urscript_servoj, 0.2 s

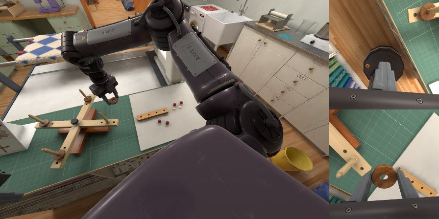R joints 112 16 -120 73 -74 27 131, 579 -117 212, 0 -1 -100, 25 -97 1, 47. L joints 140 60 -128 127 -82 22 0, 385 266 262, 0 0 -100, 50 -86 0, 0. Torso joints 775. Base. Head -44 54. Camera 109 -49 656, 42 -41 -81, -69 -72 0
servoj([1.9511, 0.2739, -2.1000, 1.2690, -1.2842, 0.4671, 2.2844]) # right
rq_move(147) # right
servoj([2.4445, 1.0537, -2.2405, 2.2131, -1.4305, 0.3807, 0.0051]) # left
rq_move(255) # left
set_torso([0.775])
set_base([0.000, 0.000, 0.0000])
set_head([-0.7638, 0.9434])

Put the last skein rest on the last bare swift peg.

servoj([1.9551, 0.1169, -2.0984, 1.1501, -1.2876, 0.5354, 2.3291]) # right
rq_move(169) # right
servoj([2.4436, 1.0540, -2.2409, 2.2130, -1.4290, 0.3798, 0.0050]) # left
set_base([0.000, 0.000, -0.0003])
